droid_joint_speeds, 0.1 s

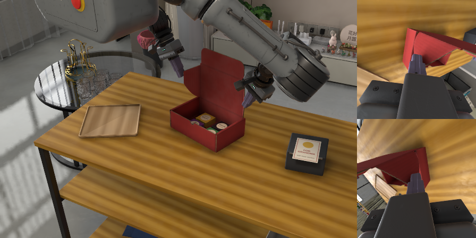R joints 25 50 -52 101 -57 -17 120, 408 -179 178, 11 46 -88, -9 -88 -47, 0. L joints 27 41 -48 95 -64 -20 115, 425 140 177, 7 -47 -88, 0 -88 47, 0. Torso joints 646. Base. Camera -627 -902 933, 59 60 -54, 69 -72 -4

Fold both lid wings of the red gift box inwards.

[0.06, -0.23, -0.14, 0.14, -0.07, -0.33, -0.02, 1.00, -0.01, -0.17, -0.11, 0.11, 0.03, -0.16, -0.06, 1.00, 0.000, 0.000, 0.000, 0.00]
